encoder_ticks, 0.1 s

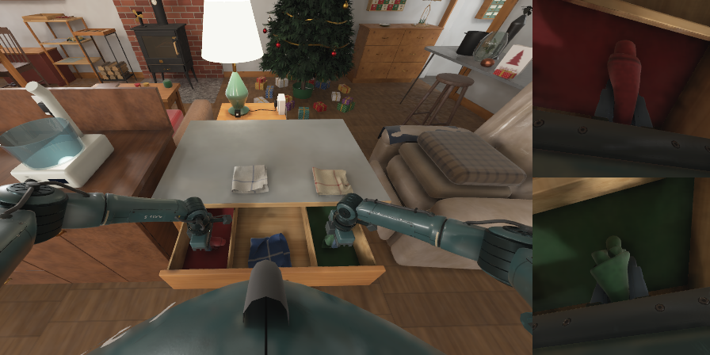R joints 50 40 -85 78 62 -65 -48, 445 -246 656, -1 -2 -100, -100 -2 1, 17. L joints 67 34 -115 81 -107 52 -32, 434 205 654, 0 0 -100, -100 -2 0, 16. Torso joints 389. Base. Head 0 45. Camera 111 0 1319, 71 0 -71, 0 -100 0
2614,2500,1082,2937,2758,1306,1503,17,2816,2435,741,2970,834,2635,1688,16,389,0,0,2048,2048,2561

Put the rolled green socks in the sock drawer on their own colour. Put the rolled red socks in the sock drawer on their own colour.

2605,2489,1081,2914,2754,1320,1497,12,2801,2425,741,2948,832,2623,1680,12,389,0,0,2048,2048,2561
